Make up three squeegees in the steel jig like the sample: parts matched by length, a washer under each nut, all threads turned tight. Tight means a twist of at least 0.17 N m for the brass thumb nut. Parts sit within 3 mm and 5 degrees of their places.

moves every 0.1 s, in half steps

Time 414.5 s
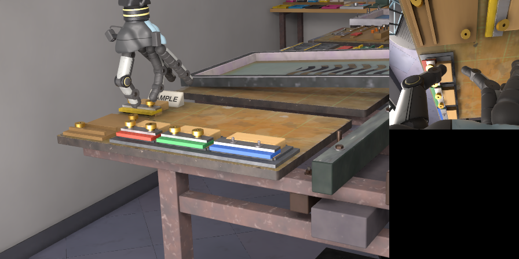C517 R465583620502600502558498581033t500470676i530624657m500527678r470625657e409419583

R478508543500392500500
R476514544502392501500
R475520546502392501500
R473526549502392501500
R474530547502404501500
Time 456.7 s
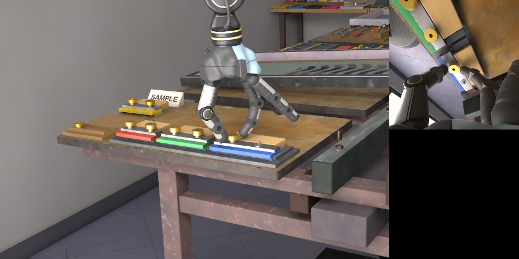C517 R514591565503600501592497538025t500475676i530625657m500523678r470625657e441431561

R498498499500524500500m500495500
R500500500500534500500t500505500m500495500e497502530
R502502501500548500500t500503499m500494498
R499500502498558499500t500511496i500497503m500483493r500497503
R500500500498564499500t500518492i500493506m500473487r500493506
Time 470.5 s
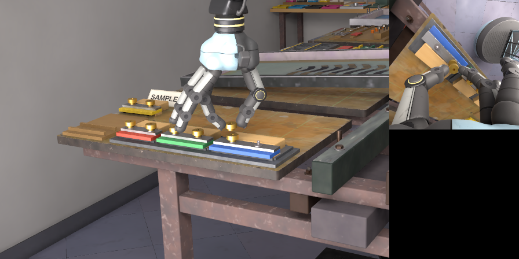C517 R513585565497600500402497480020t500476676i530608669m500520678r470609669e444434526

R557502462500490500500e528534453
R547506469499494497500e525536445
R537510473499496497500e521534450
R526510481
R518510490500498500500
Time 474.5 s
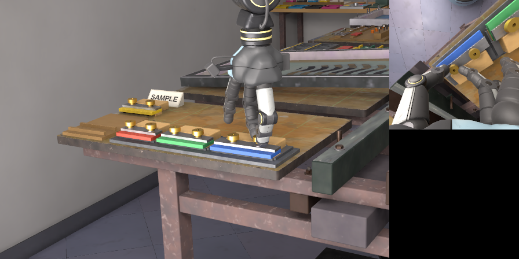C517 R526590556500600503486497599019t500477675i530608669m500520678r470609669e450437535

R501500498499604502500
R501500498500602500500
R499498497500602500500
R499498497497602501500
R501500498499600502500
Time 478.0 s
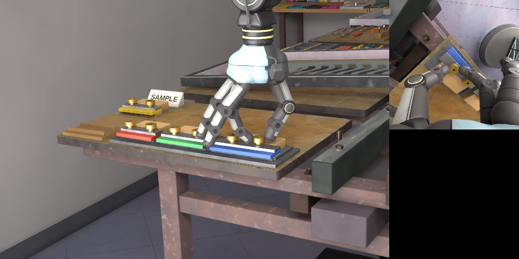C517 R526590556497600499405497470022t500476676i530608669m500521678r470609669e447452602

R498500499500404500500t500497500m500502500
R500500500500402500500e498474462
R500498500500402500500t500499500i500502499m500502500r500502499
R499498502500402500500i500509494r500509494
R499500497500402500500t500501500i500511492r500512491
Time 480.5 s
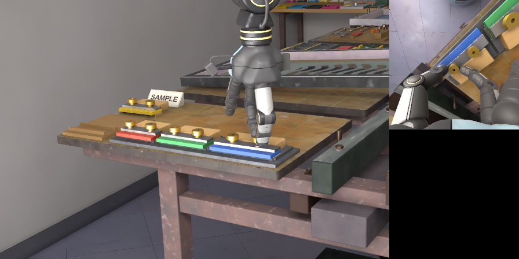C517 R526590556499600502474498596026t500474676i530625657m500524678r470624657e450438534

R500500500500400500500e506512459
R500500500501400498500
R499500502501398498500
R498500499500398500500
R500500500500398500500
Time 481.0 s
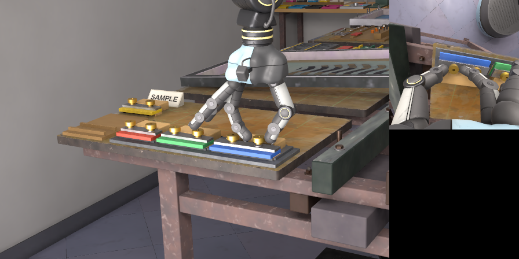C517 R526590556498600501406498534026t500474676i530625657m500524678r470624657e452441522

R502500501502404501500
R500500500502422501500
R500500500500444500500
R499500502501472498500
hold
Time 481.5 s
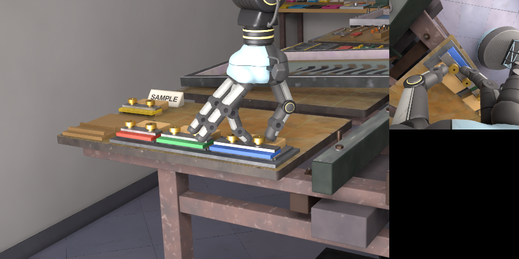C517 R526590556497600499404497472026t500474676i530625657m500524678r470624657e453445513

hold
hold
hold
R500502500500506500500t500502500m500497500
R500502500499514502500t500505500m500494500
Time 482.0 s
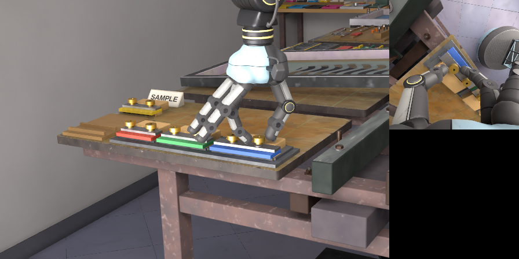C517 R526591556498600500403498474026t500474676i530625657m500523678r470624657e453445513

R499500502499528502500
R499500502500544500500t500502500m500499499
R500500500498568499500t500502499i500497502m500495498r500498502
R500500500500590500500i500493506r500494505
R500498500500600500500t500504498i500493506m500494498r500493506
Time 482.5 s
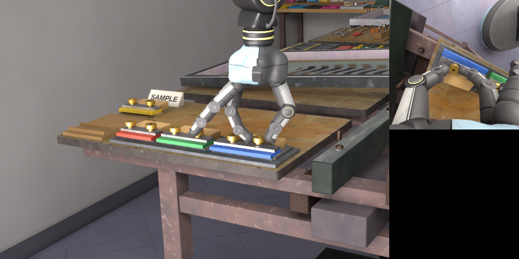C517 R526591556497600501403497525020t500477676i530622659m500520678r470622659e452442520

R498498499499602502500t500504499i500493506r500494505
R500500500499602502500i500492506r500494505
R500498500500602500500
R498498499500602500500i500495503r500498502
R500500500499602502500i500496503
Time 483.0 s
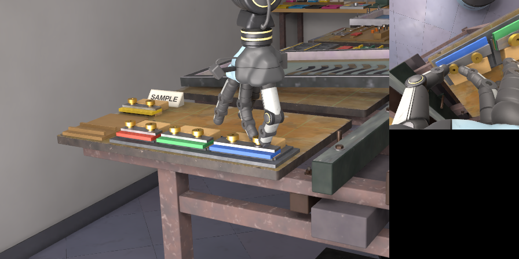C517 R526591556499600503465497594020t500477676i530612667m500520678r470614666e450438532

R500500500499602502500
R500498500498602499500
R500498500498602499500e492490560
R500498500500602500500
R500498500500602500500
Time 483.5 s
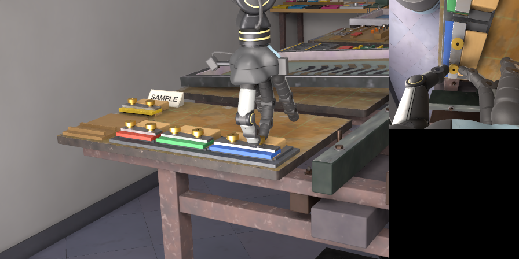C517 R526591556502600502557497582020t500477676i530609669m500520678r470613667e449436546

R498498499499602502500
R500500500499602502500
R500500500500602500500
R500498500498602499500
R500498500498602499500
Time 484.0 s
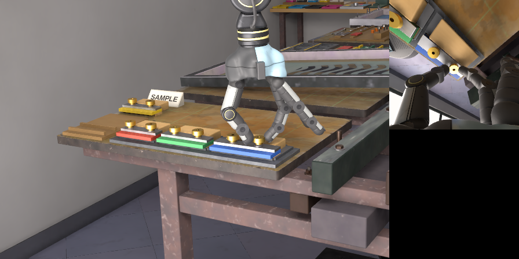C517 R526591556502600500600498501020t500477676i530609669m500520678r470613667e447436561

R500500500500602500500
R498500499500602500500
R500500500500600500500
R500500500499598502500
R500498500499598502500
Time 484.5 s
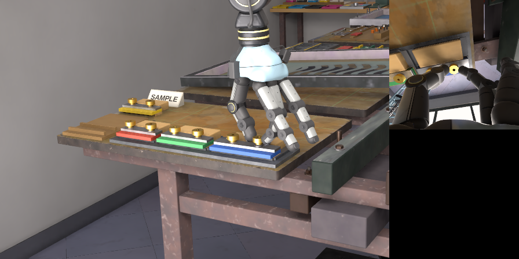C517 R526591556501600498559498420020t500477676i530609669m500520678r470613667e447439575

R500498500498598499500e498520563
R500500500498598499500
R500500500498598499500
R500500500500598500500
R500498500500598500500
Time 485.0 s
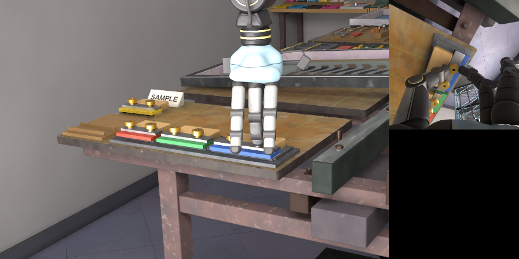C517 R526591556499600498472498404020t500477676i530609669m500520678r470613667e447444590

R500500500500598500500
R500500500500598500500
R500500500499598502500
R500498500499596502500
R500500500500590500500
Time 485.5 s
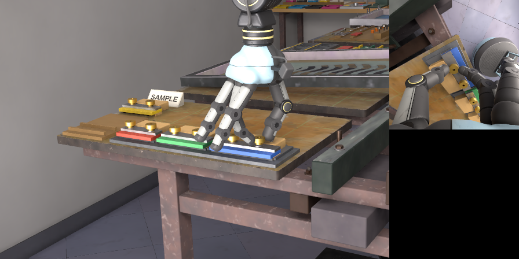C517 R526591556497600499407497464020t500477676i530609669m500520678r470613667e447452601

R498500499500576500500e499528537
R499500497500554500500
R500500500500526500500
hold
hold
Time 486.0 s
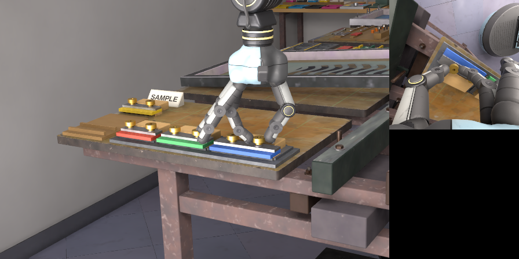C517 R526591556497600501400497505020t500477676i530609669m500520678r470613667e447456607

hold
R500498500500494500500t500502499m500497499
R500498500500486500500t500501500m500499500r500501500
R500498500500472500500t500499500m500501500
R500498500500456500500
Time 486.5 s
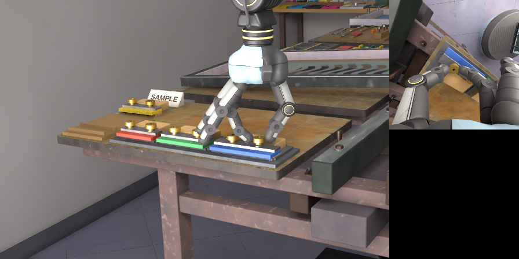C517 R526590557497600500400497493021t500477676i530609669m500521678r470612667e447455605

R499500497500432500500t500498500m500501500r500499501
R500500500500412500500t500498500m500501500r500497502
R500498500500404500500t500497500m500502500r500498501
R500498500500402500500m500502500r500501500
R498500499500402500500t500499500i500503498r500503498
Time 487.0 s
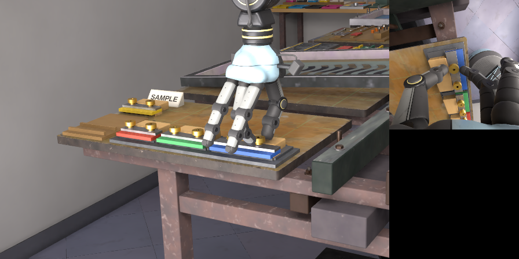C517 R526590556498600498434497425026t500473676i530609669m500523678r470611668e447448595

R500500500500402500500i500509493r500508494
R500500500500404500500i500512491r500510492
R500500500500404500500i500511491r500509492
R498500499500402500500i500507494r500506495
R500498500501402498500i500504496r500504497
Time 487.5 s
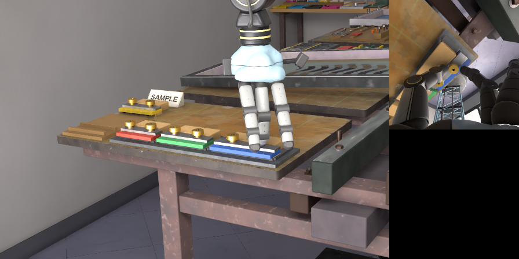C517 R526591556500600497520497402027t500473676i530622659m500524678r470622659e447441583

R500498500502402501500e500482452
R501498498502402501500
R500500500500404500500i500501499
R498500499500404500500
R498500499500402500500
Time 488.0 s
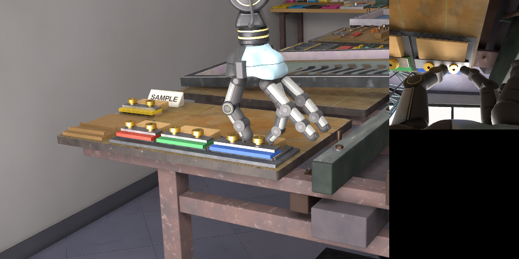C517 R526590556502600498590497456027t500473676i530624657m500524678r470625657e447437569

R501500498502400501500
R500500500502398501500
R498500499502398501500
R498500499500398500500
R501500498501398498500
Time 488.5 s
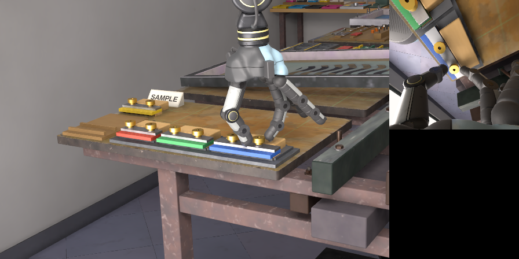C517 R526591556502600500588498547027t500473676i530624657m500524678r470624657e448435554

R500500500502398501500
R500500500502400501500
R500500500502400501500
R500500500500398500500
R501500498501398498500
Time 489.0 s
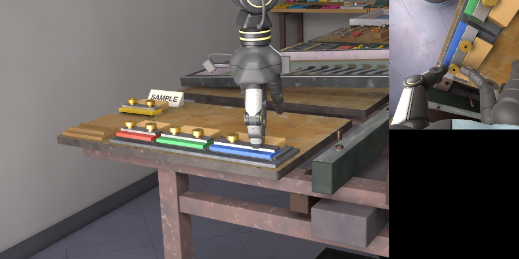C517 R526591556500600502512498599027t500473676i530624657m500524678r470624657e449437539

R500500500503398499500e507508455
R501500498500398500500
R500500500500398500500
R500500500500400500500
R500500500500400500500
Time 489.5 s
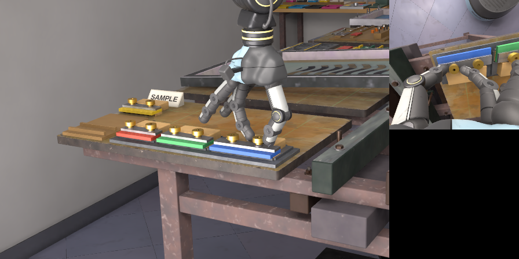C517 R526591556498600502432498574027t500473676i530624657m500524678r470624657e451439527

R499500502500398500500
R500500500500398500500
R500500500502404501500
R500500500502422501500
R500500500501444498500
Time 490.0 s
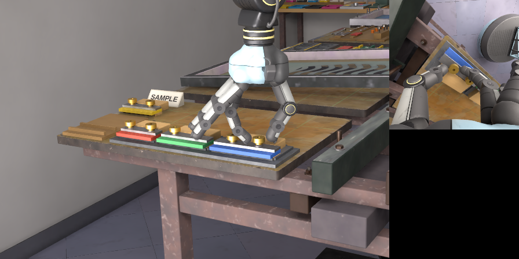C517 R526591556497600499401497485027t500473676i530624657m500524678r470624657e453444516

R500500500501472498500
R500500500500492500500
hold
hold
hold
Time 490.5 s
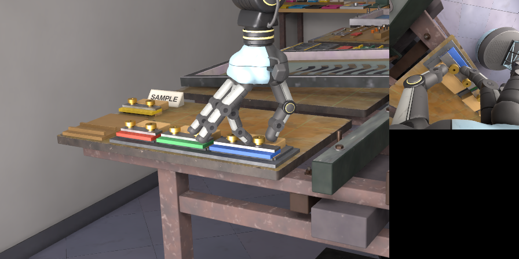C517 R526591556497600499404497473027t500473676i530624657m500524678r470624657e453445514

R500500500500506500500t500503500m500497500
R499500502500514500500t500506500m500494500
R499500502500528500500
R500500500500544500500t500502499m500497499
R500500500500570500500t500503498i500497503m500494497r500498502
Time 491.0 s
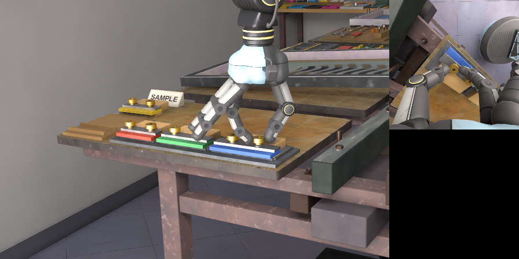C517 R526591556497600500400497493020t500477676i530624657m500521679r470624657e453444517

R498500499500590500500i500495505r500495504
R500498500500600500500t500504499i500493506m500493498r500494505
R500498500499602502500i500492506r500494505
R500500500499602502500i500493505r500493505
R500498500500602500500i500493505m500494498
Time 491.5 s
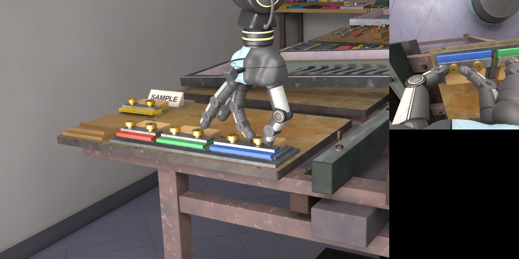C517 R526591556498600502433497574019t500477676i530615664m500520678r470617664e451439528

R500498500500602500500t500504499i500493505r500496503
R500500500500602500500r500495503
R500500500500602500500
R500498500499602502500
R500500500499602502500
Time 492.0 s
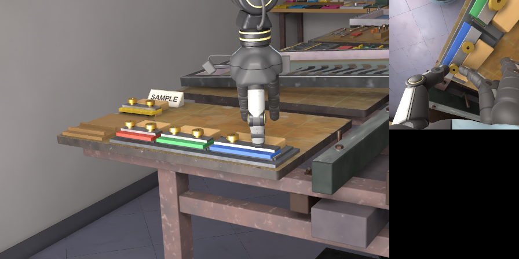C517 R526591556501600503522497598019t500477676i530609669m500520678r470609669e450436541

R500500500500602500500
R498498499500602500500
R500498500499602502500
R500500500499602502500
R500500500498602499500
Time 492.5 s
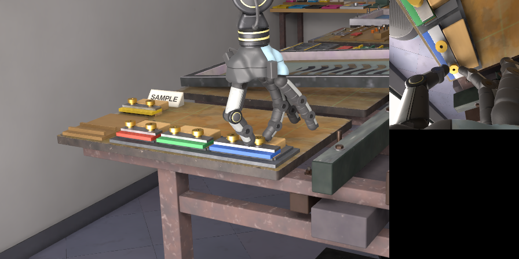C517 R526591556502600502592498538019t500477676i530609669m500520678r470609669e448435554

R500500500498602499500
R500500500500602500500
R500498500500602500500
R500498500500602500500e494512566
R500500500499600502500
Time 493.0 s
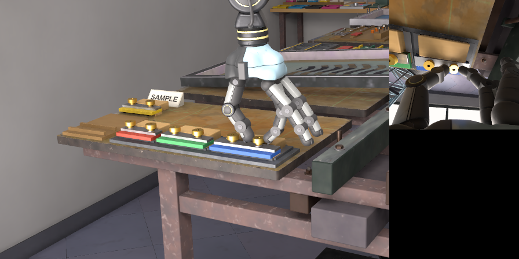C517 R526591556502600499584497446019t500477676i530609669m500520678r470609669e447437570

R500500500499598502500
R500500500498598499500
R500500500498598499500
R500500500500598500500
R500500500500598500500
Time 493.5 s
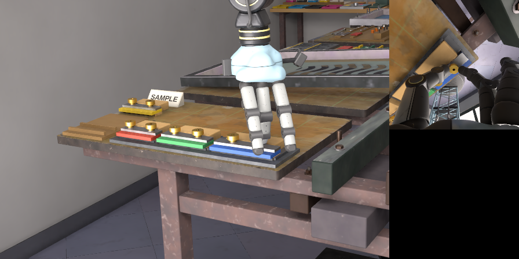C517 R526591556500600498508498400019t500477676i530609669m500520678r470609669e447442584

R500500500500598500500
R500500500500598500500
R500500500499598502500
R500500500499598502500
R500500500500598500500
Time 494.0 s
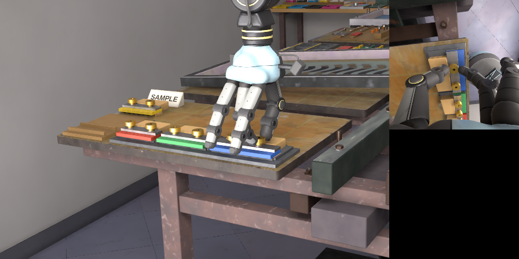C517 R526591556498600498426497433019t500477676i530609669m500520678r470609669e447449597

R500500500500596500500
R498500499500590500500
R500500500500576500500e500528538
R500500500500554500500
R500500500500526500500
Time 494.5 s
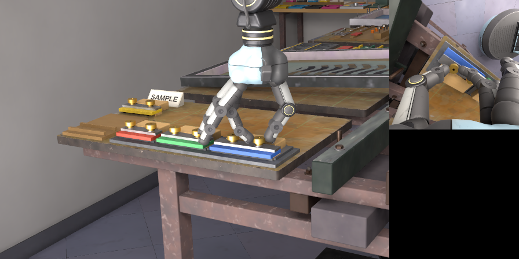C517 R526591556498600500400498502019t500477676i530609669m500520678r470609669e447456607

hold
hold
R500498500500492500500m500495499r500499501
R500498500500484500500t500502500m500498500r500499500
R500498500500472500500t500499500m500500499r500500499
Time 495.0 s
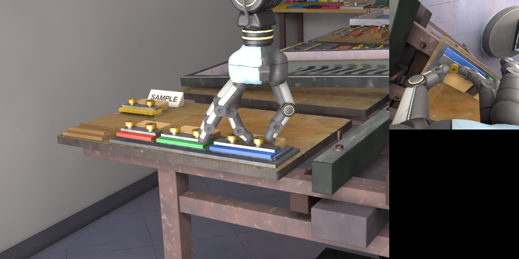C517 R526590556498600500400498499020t500477676i530609669m500520678r470608669e447455606

R500498500500458500500m500501500r500501500
R498500499500434500500t500499500
R499500497500412500500t500498500m500501500
R501500498500404500500t500497500m500502500r500499500
R500500500498404499500t500497500m500503500
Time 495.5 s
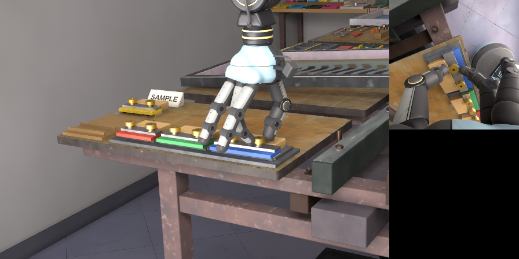C517 R526590556498600499421498439024t500474676i530609669m500522678r470609669e447449598

R499500502500402500500i500501499m500502500r500501499
R499498502500402500500t500500499i500508494r500509494
R499498497500404500500i500512491r500512492
R498500499500404500500t500501500i500512491r500512491
R500500500500402500500i500509493
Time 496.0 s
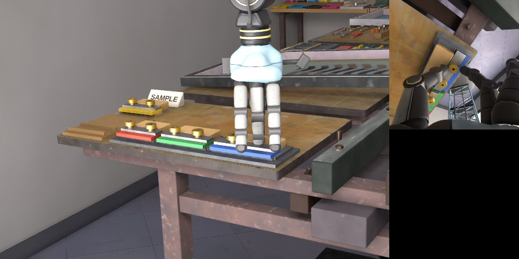C517 R526591556500600497500497400027t500474676i530619662m500524678r470620661e447442586

R503498499500402500500r500504497
R500500500500404500500r500504496e500482452
R498500499502402501500i500502499r500503497
R498500499502400501500r500502498
R499498497500400500500
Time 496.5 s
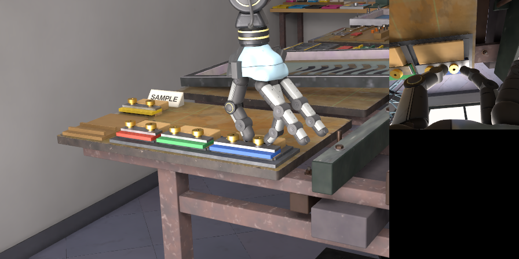C517 R526591556502600498580498440027t500474676i530625657m500524678r470624657e447437571

R500498500501400498500
R499500502500398500500i500501499
R501500498502398501500
R501500498502398501500i500502498
R498500499500400500500e505498452
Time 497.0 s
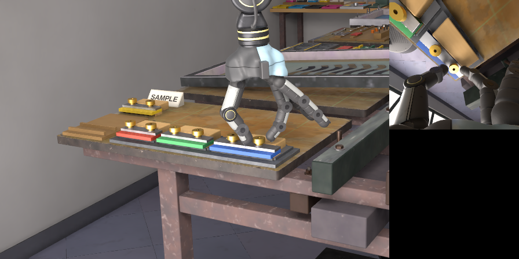C517 R526591556502600501595498531027t500474676i530623658m500524678r470624657e448435556

R500500500500400500500
R500500500502398501500
R501500498502398501500
R501500498501398498500
R499500502501400498500
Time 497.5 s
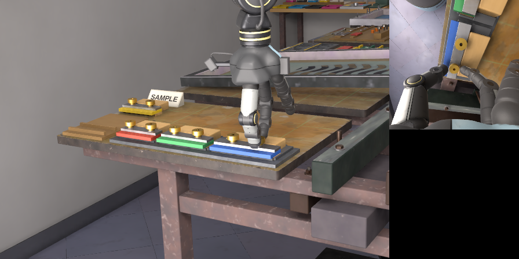C517 R526591556501600502539498592027t500474676i530623659m500524678r470624657e449436542

R500500500500400500500
R501500498500398500500
R500500500500398500500
R500500500502398501500e507514457
R500500500502400501500
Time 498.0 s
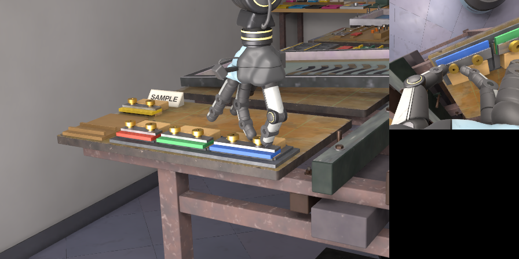C517 R526591556499600502440498580027t500474676i530623659m500524678r470624657e451439529

R500502500500400500500
R500500500501398498500
R500500500501412498500
R500500500500432500500
R499500502500458500500
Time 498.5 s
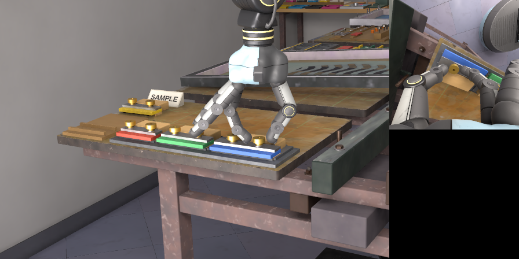C517 R526591556497600500400497508027t500474676i530623659m500524678r470624657e452443519

hold
R498500499500498500500
hold
hold
hold
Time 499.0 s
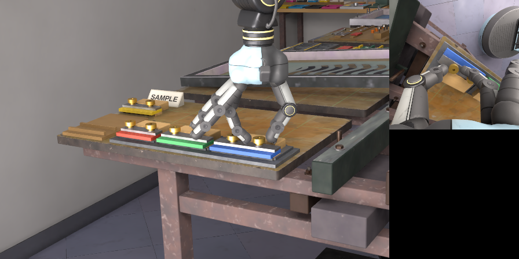C517 R526591556497600500400497501027t500474676i530623659m500524678r470624657e452443518

R500498500500506500500t500503500i500502498m500497500
R502498501500514500500t500506500m500494500
R500500500500528500500
R500500500500544500500t500503499i500502498m500496499r500499501
R500500500500570500500t500503498i500499501m500495497r500494505
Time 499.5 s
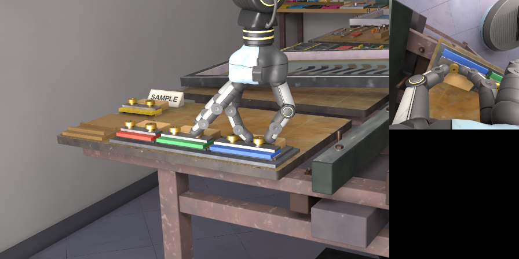C517 R526591556498600501402498521020t500477677i530622660m500521679r470624657e452442521

R498502499500590500500t500505498i500497503m500493497r500493506
R498500499500600500500i500496503m500493498r500492506
R498498499499602502500i500496503r500492506
R500500500499602502500i500497503r500492506
R500500500500602500500i500495504r500493505
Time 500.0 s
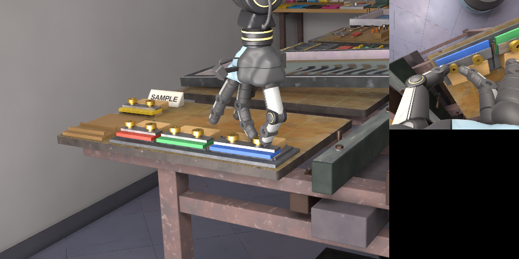C517 R526591556499600502456497590019t500477676i530617664m500520678r470613666e451438532

R500500500500602500500i500497502
R500500500500602500500i500499500
R500500500499602502500
R500500500500602500500
R500500500500600500500
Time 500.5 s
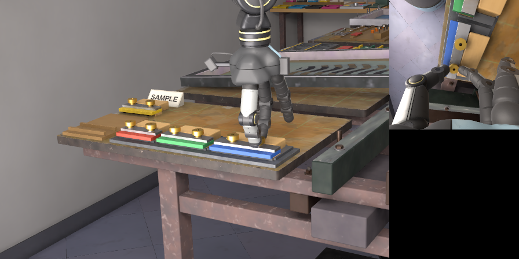C517 R526591556501600503548497587019t500478676i530609669m500520678r470609669e449436545

R500500500500600500500
R500500500499602502500
R500500500499602502500
R500500500500602500500
R500500500500602500500
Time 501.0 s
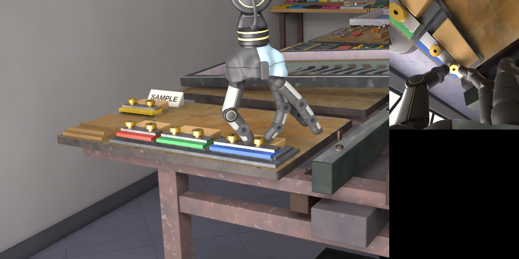C517 R526591556503600501599497511019t500477676i530609669m500520678r470609669e448435559

R500500500500602500500
R500500500497602501500
R500500500497602501500e498514567
R500500500500600500500
R500500500500600500500
